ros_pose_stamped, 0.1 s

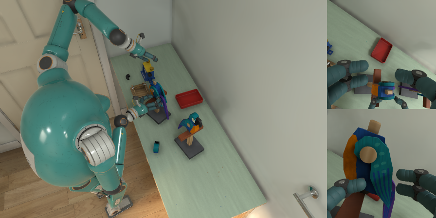R 435 -24 201, 99 14 -3, 14 -91 40, 41, tips 0 -30 129, 12 28 131, -12 28 131. L 490 83 358, 62 -19 -76, 15 -92 36, 37, tips 0 28 130, 12 -26 131, -12 -26 131. Base. Camera -30 -747 1249, 34 49 -80, 81 -59 -1
right_pose: {position: {x: 0.4347, y: -0.0237, z: 0.2006}, orientation: {x: 0.691, y: 0.193, z: 0.690, w: 0.094}}
right_gripper: {position: 0.0413}
right_thumb: {thumb_x: 0.0000, thumb_y: -0.0303, thumb_z: 0.1294}
right_index: {index_x: 0.0115, index_y: 0.0282, index_z: 0.1305}
right_middle: {middle_x: -0.0115, middle_y: 0.0280, middle_z: 0.1305}
left_pose: {position: {x: 0.4896, y: 0.0827, z: 0.3579}, orientation: {x: 0.929, y: 0.130, z: 0.314, w: 0.148}}
left_gripper: {position: 0.0365}
left_thumb: {thumb_x: 0.0000, thumb_y: 0.0275, thumb_z: 0.1298}
left_index: {index_x: 0.0115, index_y: -0.0258, index_z: 0.1309}
left_middle: {middle_x: -0.0115, middle_y: -0.0264, middle_z: 0.1311}
base: {forward: 0.0000, left: 0.0000, turn_left: 0.000}

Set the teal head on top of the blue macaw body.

right_pose: {position: {x: 0.4176, y: -0.0296, z: 0.2034}, orientation: {x: 0.691, y: 0.193, z: 0.690, w: 0.094}}
right_gripper: {position: 0.0418}
right_thumb: {thumb_x: 0.0000, thumb_y: -0.0303, thumb_z: 0.1295}
right_index: {index_x: 0.0115, index_y: 0.0281, index_z: 0.1308}
right_middle: {middle_x: -0.0115, middle_y: 0.0288, middle_z: 0.1303}
left_pose: {position: {x: 0.4892, y: 0.0823, z: 0.3580}, orientation: {x: 0.929, y: 0.130, z: 0.314, w: 0.148}}
left_gripper: {position: 0.0461}
left_thumb: {thumb_x: 0.0000, thumb_y: 0.0321, thumb_z: 0.1298}
left_index: {index_x: 0.0115, index_y: -0.0308, index_z: 0.1308}
left_middle: {middle_x: -0.0115, middle_y: -0.0314, middle_z: 0.1309}
base: {forward: 0.0000, left: 0.0001, turn_left: 0.000}
